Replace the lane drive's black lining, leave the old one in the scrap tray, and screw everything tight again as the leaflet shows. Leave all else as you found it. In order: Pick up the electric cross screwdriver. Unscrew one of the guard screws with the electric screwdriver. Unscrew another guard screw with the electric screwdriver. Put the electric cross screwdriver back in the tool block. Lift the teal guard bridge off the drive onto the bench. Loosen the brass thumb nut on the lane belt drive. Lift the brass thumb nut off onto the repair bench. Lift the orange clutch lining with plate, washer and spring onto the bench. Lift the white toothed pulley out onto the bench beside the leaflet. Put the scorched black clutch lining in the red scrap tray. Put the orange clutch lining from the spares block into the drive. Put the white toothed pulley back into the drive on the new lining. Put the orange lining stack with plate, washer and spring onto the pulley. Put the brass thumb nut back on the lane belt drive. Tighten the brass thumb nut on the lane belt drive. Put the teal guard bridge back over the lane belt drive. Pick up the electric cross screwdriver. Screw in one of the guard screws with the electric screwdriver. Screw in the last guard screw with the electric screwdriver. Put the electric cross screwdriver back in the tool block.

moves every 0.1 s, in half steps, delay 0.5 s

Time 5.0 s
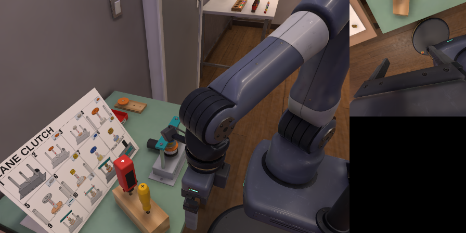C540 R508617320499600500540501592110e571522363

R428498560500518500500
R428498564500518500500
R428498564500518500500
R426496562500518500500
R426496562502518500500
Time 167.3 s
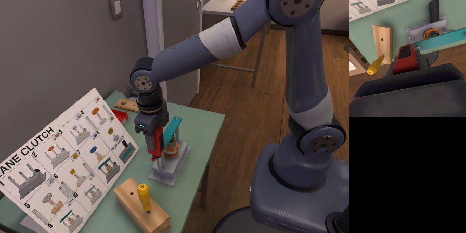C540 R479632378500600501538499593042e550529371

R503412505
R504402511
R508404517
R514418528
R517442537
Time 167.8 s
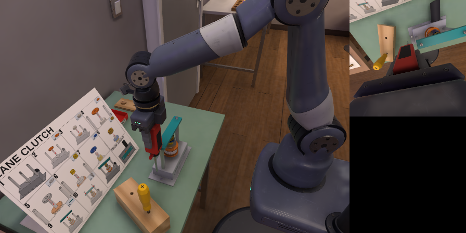C540 R477625375500600501538499593042e552529370

R518468541
R516490539
R511500524
R505502509
R502502500
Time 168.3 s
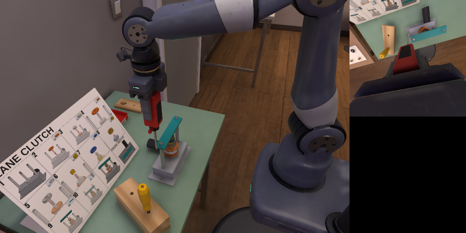C540 R479602380500600500538500593042e561525370

R502502500
hold
hold
hold
R502504500498502500500
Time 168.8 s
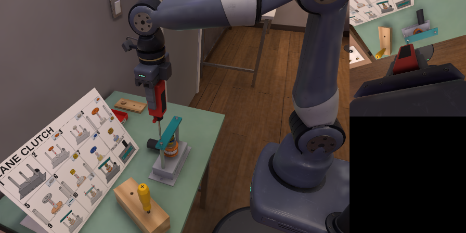C540 R482601386500600501538499593042e563525372

R504512501
R504518501
R504518501
R502514500
R502516500
hold
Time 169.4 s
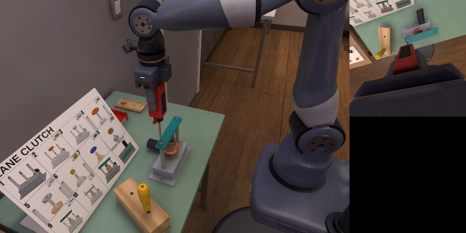C540 R482602386500600500538500592042e563525372

hold
R502516500
hold
hold
R502516500
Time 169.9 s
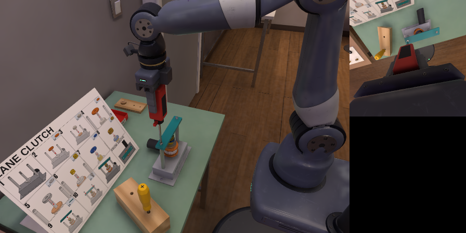C540 R482604386500600500538500592042e563525372

hold
R502516500
hold
hold
R502516500
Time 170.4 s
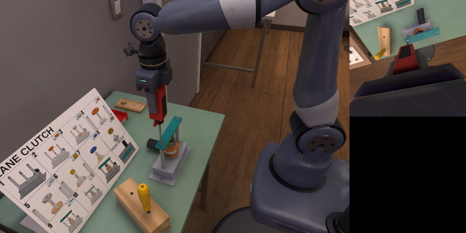C540 R482604386500600500538500592042e563525372

hold
hold
hold
hold
R502514500
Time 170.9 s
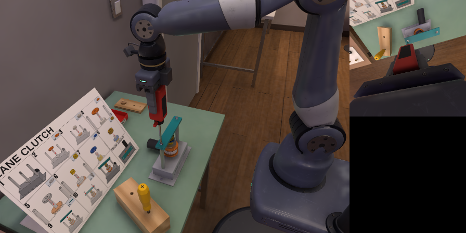C540 R482604386500600500538500592042e563525372

R502514500
hold
R502514500
hold
R502514500
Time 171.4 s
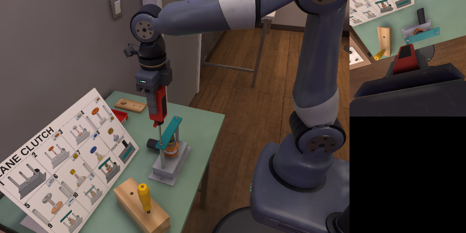C540 R482605386500600500538500592042e562525372

hold
hold
hold
hold
hold
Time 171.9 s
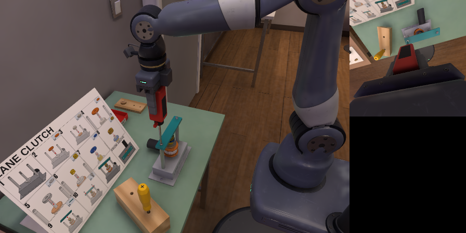C540 R482605386500600500538500593042e562525372

hold
R502502500500498500500
R502492500500494500500
R502482500500492500500
R502474500500494500500
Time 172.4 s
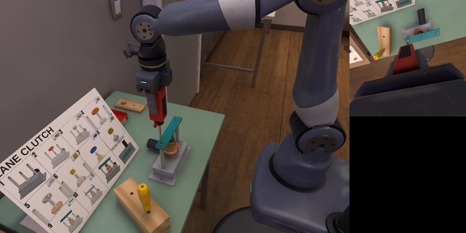C540 R482605386500600500536500593042e562525372

R502482500
hold
hold
R503480505
R506466511
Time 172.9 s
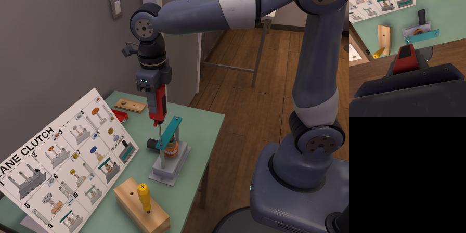C540 R482604386500600500533500594042e563525372

R515468533500502500500
R524482554500504500500
R531496573500504500500
R536508586500506500500
R539514593500506500500
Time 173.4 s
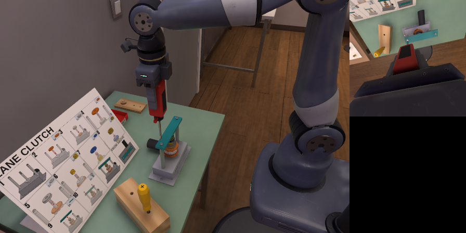C540 R482599387500600500532500595042e564525372

R537512588500504500500
R530508569500504500500
R520506545
R511506524
R505504507
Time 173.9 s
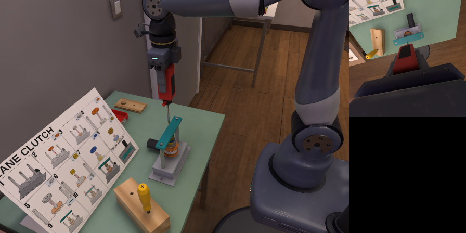C540 R489598404500600500536500593042e567524375

R502502500
hold
R502500500
hold
hold
